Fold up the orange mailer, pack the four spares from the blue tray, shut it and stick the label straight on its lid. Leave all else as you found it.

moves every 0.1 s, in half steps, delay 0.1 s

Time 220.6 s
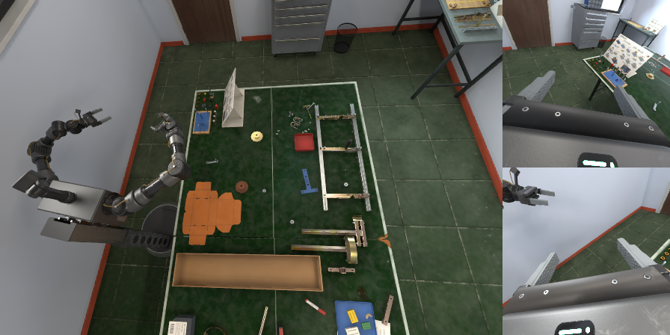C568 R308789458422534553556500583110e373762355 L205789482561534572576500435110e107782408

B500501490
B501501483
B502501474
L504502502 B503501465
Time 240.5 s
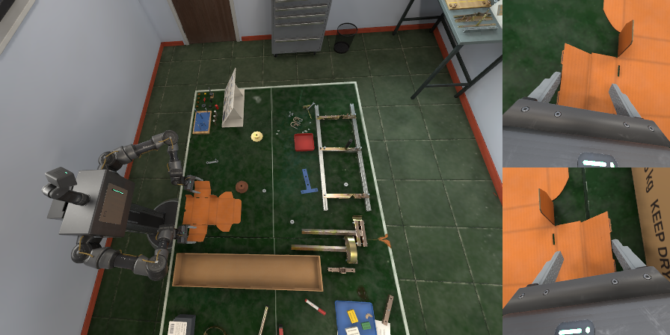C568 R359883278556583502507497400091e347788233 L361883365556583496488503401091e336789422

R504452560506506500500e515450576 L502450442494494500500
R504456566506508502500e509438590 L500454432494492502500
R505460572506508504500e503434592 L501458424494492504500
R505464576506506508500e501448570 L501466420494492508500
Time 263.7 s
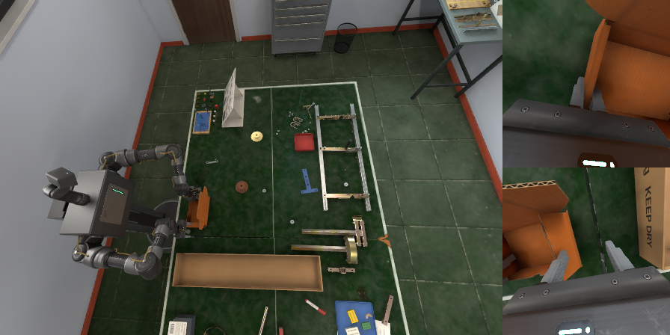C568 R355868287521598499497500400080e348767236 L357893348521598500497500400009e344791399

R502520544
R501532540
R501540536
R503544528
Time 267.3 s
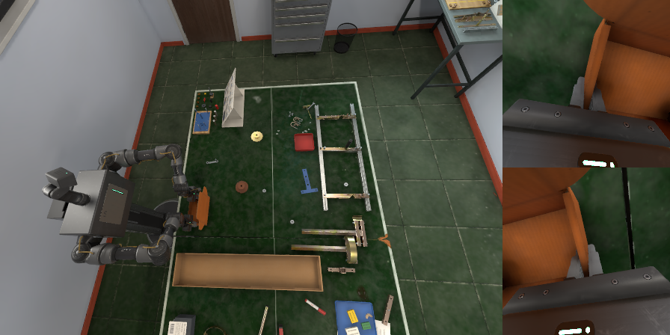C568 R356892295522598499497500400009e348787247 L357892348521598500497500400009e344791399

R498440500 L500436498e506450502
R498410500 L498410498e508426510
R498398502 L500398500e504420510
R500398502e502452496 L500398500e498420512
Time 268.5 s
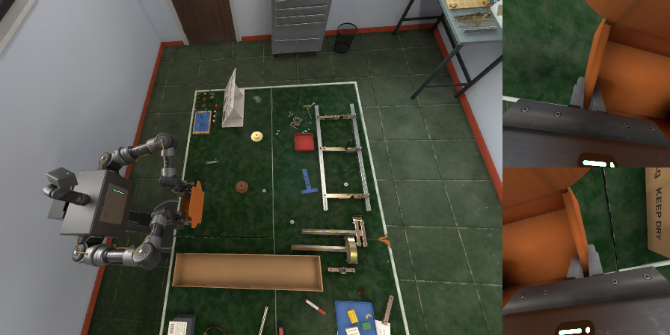C568 R356858295521598499497500400009e348760244 L358858348520598500497500400009e345764402

B500500509
B500500517
B500500524
L500500502 B500500531
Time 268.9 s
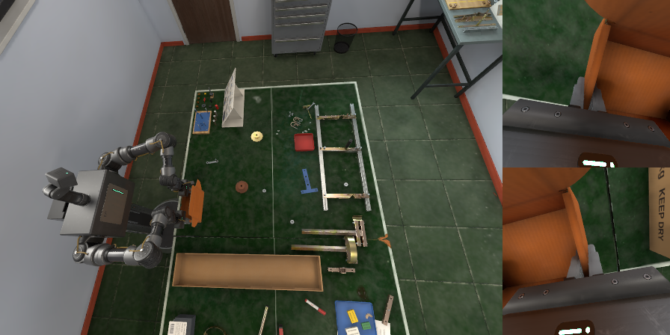C568 R356858298521598500500500400009e351760248 L356858351520598501500501400009e341764406

R500500504 B500500537
B500500543
B500500549
L500498500 B500500555
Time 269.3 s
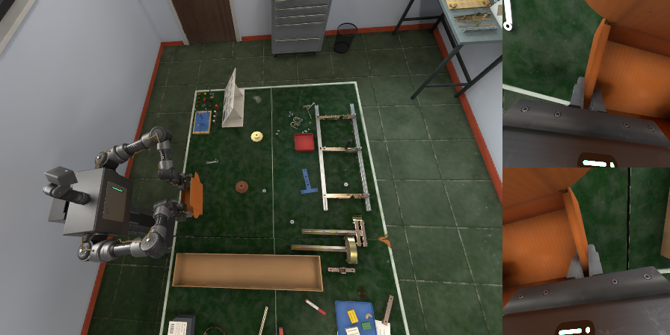C568 R357858314521598503513500401009e358760263 L350858367520598503513500401009e329764418

B500500561
B500500566
R498500502 L498500500 B500500571
B500500574
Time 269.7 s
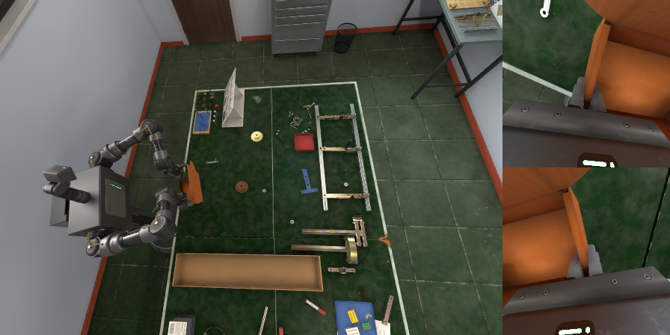C568 R355858337520598507531500405009e365760286 L338858387519598507531501405009e307764434

B500500577
L500498500500500498500 B500500580
B500500583
B500500585
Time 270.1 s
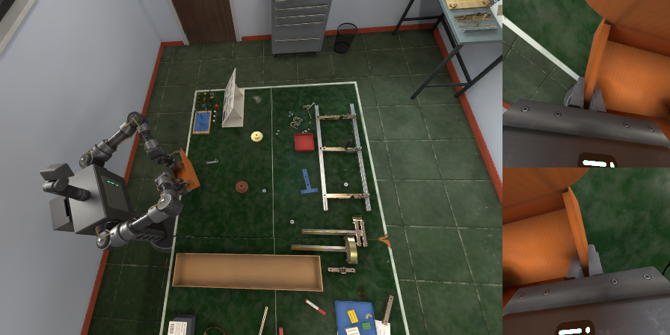C568 R346858364518598511552500415009e367760316 L318858409517598511552500415009e277764447

B500500588
B500500588
R498500500 B500500590
L500498498 B500500589
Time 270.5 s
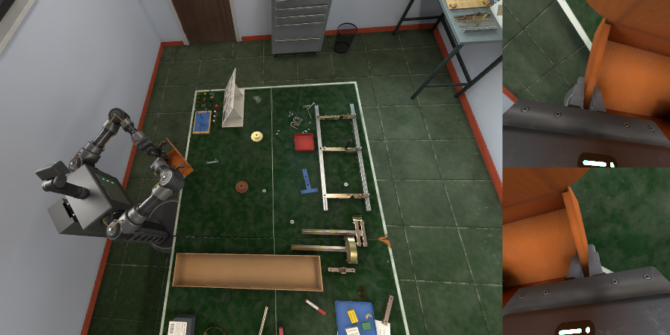C568 R332858387515598515570500428009e362760349 L295858424514598515570500428009e242764453

B500500589
L500498498 B500500587
B500500585
B500500582
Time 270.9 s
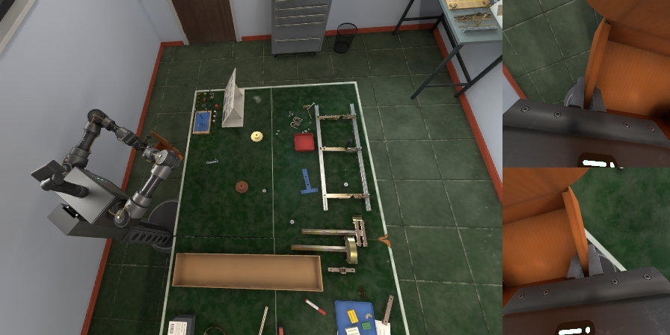C568 R307858411510598518587500451009e349760380 L261858436510598518587501451009e206764450

B500500580
B500500577
L502498498 B500500573
B500500568
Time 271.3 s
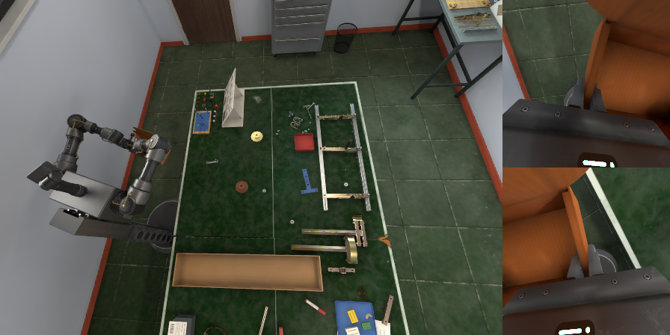C568 R283858424506598520596500472009e331760403 L232858439505598520596500472009e177764440

R502500498 B500500564
B500500558
B500500553
L504498500 B500500548
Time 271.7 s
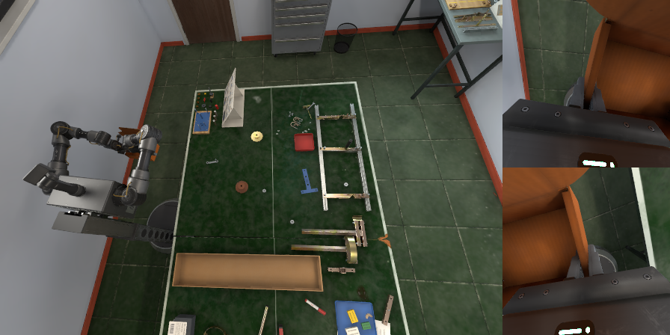C568 R265858430503598521599500487009e314760418 L213858436502598520599501487009e156764427

B500500541
B500500535
R502500500 B500500528
B500500522
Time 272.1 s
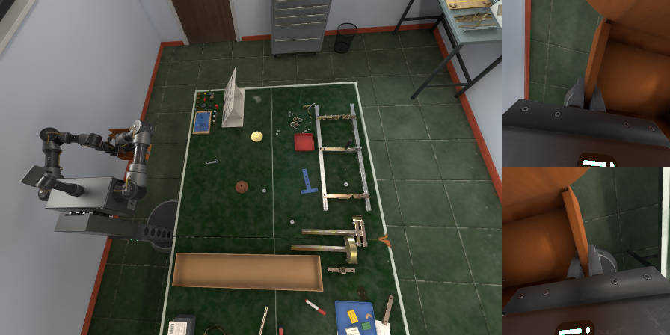C568 R251858432500598521600500499009e302760426 L199858433500598521600501499009e144764418

B500500514
R502500498 L504498500 B500500508
B501500502
B505500500
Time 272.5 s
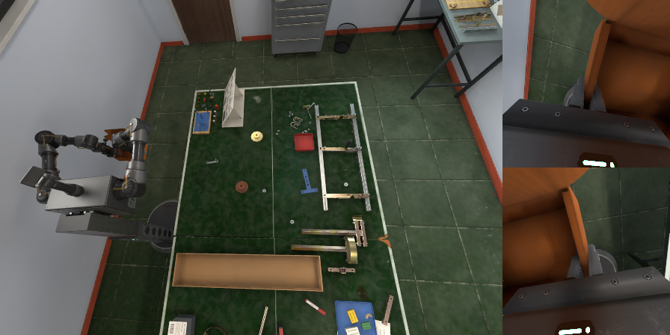C568 R247858433500598521600500502009e299760428 L195858431499598521600501502009e141764416

B510500500
B515500501
L500502504 B520500501
B525500502
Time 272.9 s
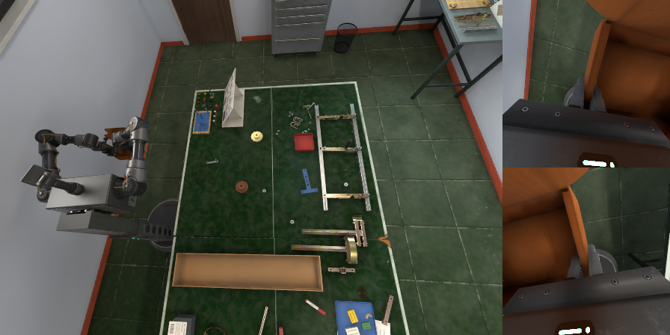C568 R247858438500598521600500502009e299760433 L194858437499598521600501503009e141764421

B530500502
B534500503
B539500503
B543500503
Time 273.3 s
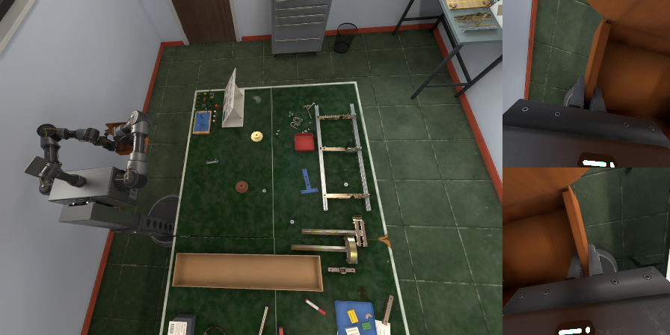C568 R246858450499598521600500503009e297760448 L193858448499598521600501503009e139764434

B547500503
B551500504
B555500505
B559500505
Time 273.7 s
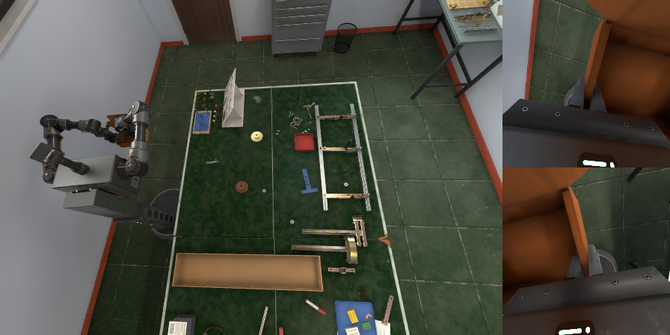C568 R242858473499598521600500504009e294760469 L190858471499598521600501504009e136764454

B562500505
B565500505
B568501505
B570501505
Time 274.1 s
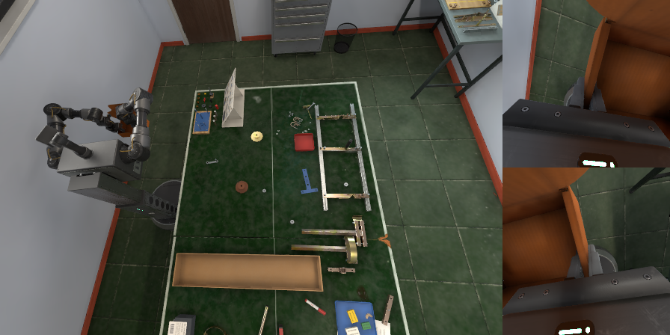C568 R238858500499598521600500506009e290760497 L186858497498598521600501506009e133764480

B572500504
B574500504
B576501506
R500500500 B577501507
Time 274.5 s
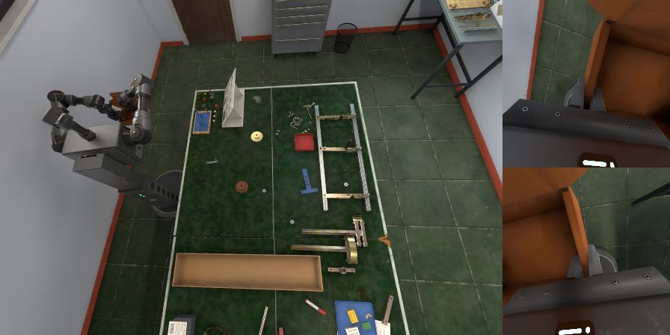C568 R234858527499598521600500507009e285760528 L182858523498598520600501507009e128764509

B578500504
B578500504
B578500506
B578501507
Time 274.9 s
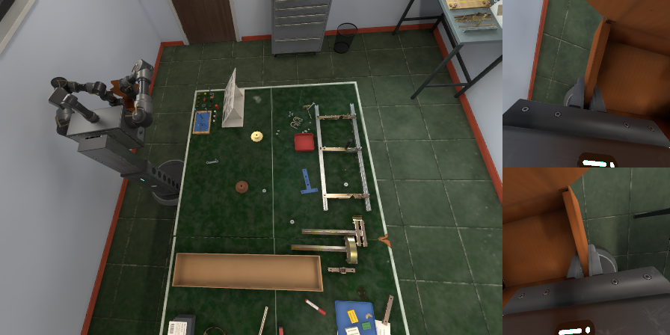C568 R229858559498598521600500508009e280760561 L176858555498598520600500509009e123764539

B579501506
B578501505
L500500502 B577500504
B575500504
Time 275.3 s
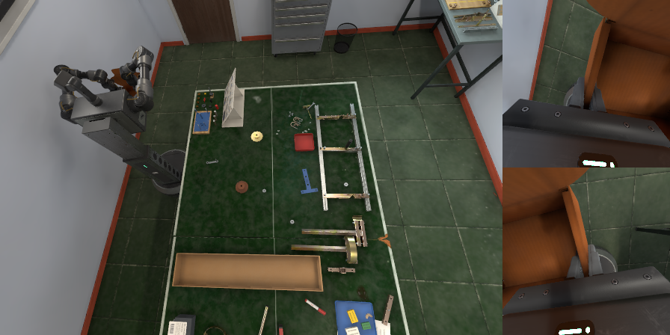C568 R222858592498598521599500510009e273760594 L170858586497598520599500510009e117764570

B573500505
B570500506
B569501506
B567501506
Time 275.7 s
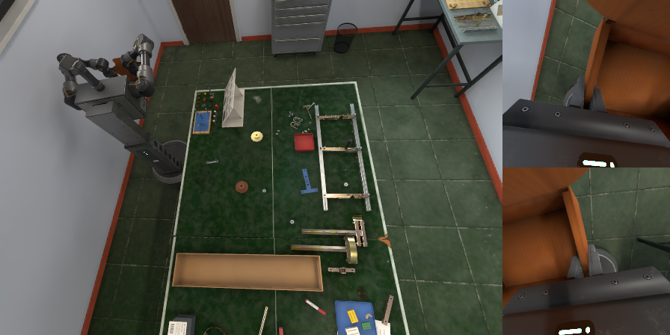C568 R215858625498598521599500512009e267760625 L163858619497598520599501512009e111764598

B564500504
B561500502
B557500504
B553500505
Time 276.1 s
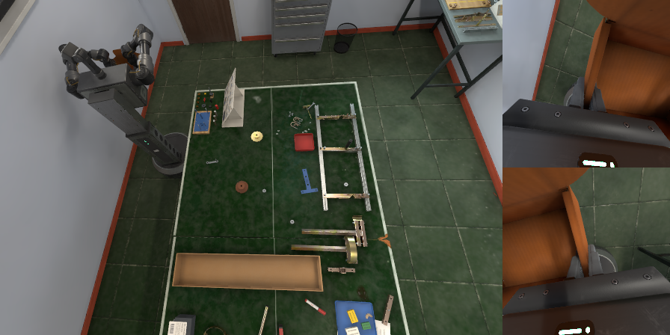C568 R210858651497598521599500513009e262760651 L158858644497598520599501513009e106764622

B549500503
B545500504
B541500504
B537500503
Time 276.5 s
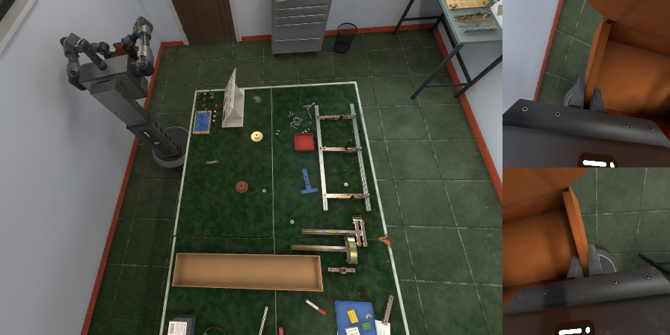C568 R206858667497598521599500514009e257760670 L153858660497598520599500514009e102764640

B532500502
B527500502
B522500502
B517500501
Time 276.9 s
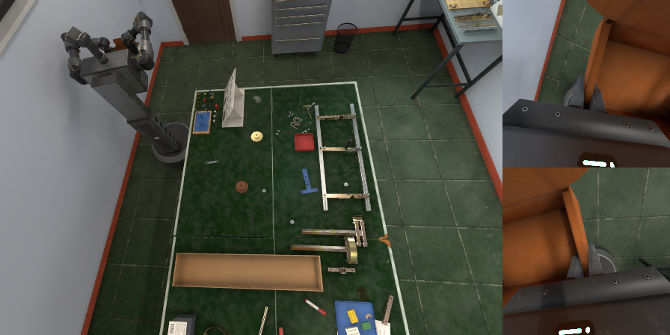C568 R203858680497598521599500514009e254760682 L150858672497598520599500515009e099764651

B512500501
B508500500
hold
B504500495
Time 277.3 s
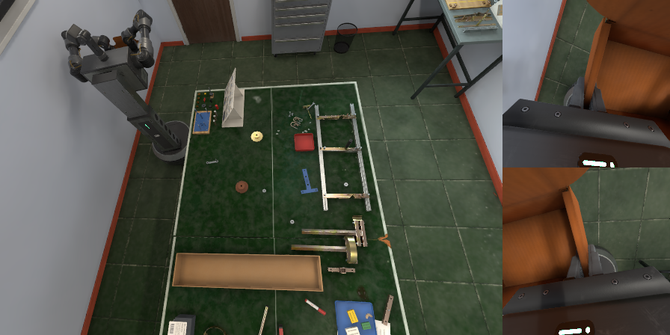C568 R201858685497598521599500515009e253760686 L149858677496598520599500515009e098764654

B509500489
B516500481
B522500474
R502504506 B527499467
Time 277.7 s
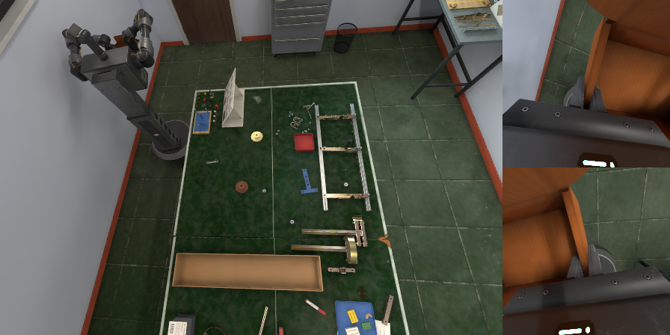C568 R206858690498598521599500510009e258760689 L154858684497598521599500510009e101764665

L504500504 B533499460
B538499454
B544498449
B548498442
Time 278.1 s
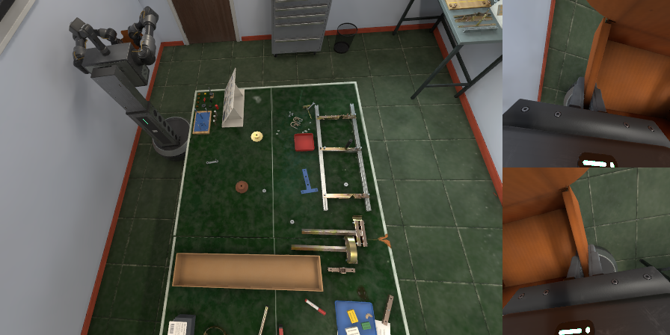C568 R218858702500598522600500499009e272760696 L166858702500598521600501499009e114764693

R502502502 B553497437
L504500502 B558496432
L504500502500502500500 B561496428
B564496426
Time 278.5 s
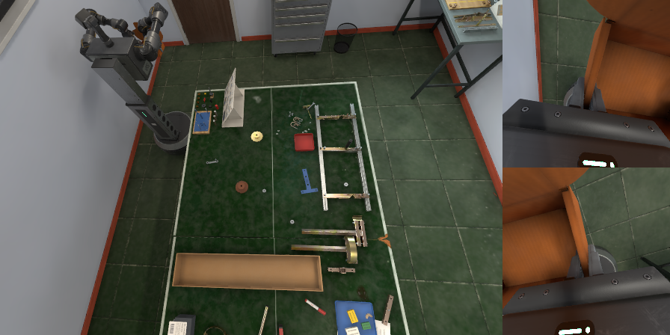C568 R242858720505598521598500480009e295760704 L190858730504598520598500480009e138764731

B567495421
L502498498 B569495418
R502500498500500500500 L504498498 B571494416
B573494415
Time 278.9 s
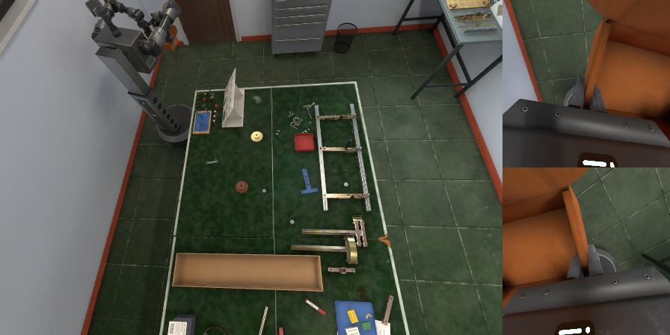C568 R275858735509598519591500458009e323760708 L227858757508598519591500458009e178764771

B573494414
B575494414
B575494413
B575493413
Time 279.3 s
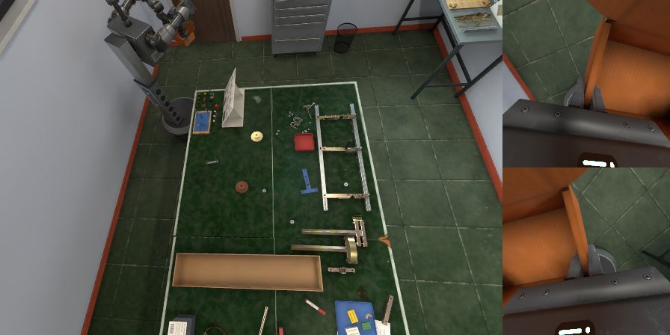C568 R319858743514598516575500434009e354760705 L280858778513598516575500434009e230764802

B572494415
B571494417
B569494421
R498498498 L500498496500500498500 B567494422
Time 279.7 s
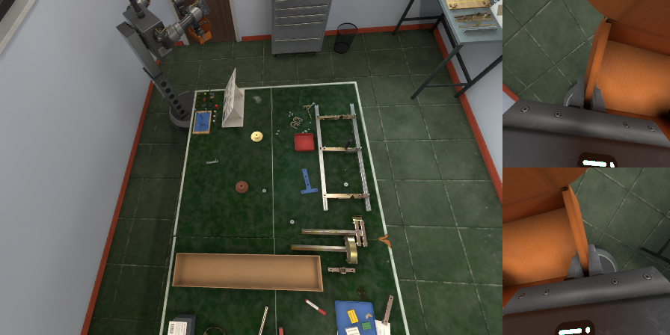C568 R354858740517598512559500419009e382760693 L323858783516598512559501419009e286764819

B563495428
L500498498 B560495431
B556495435
B552496440
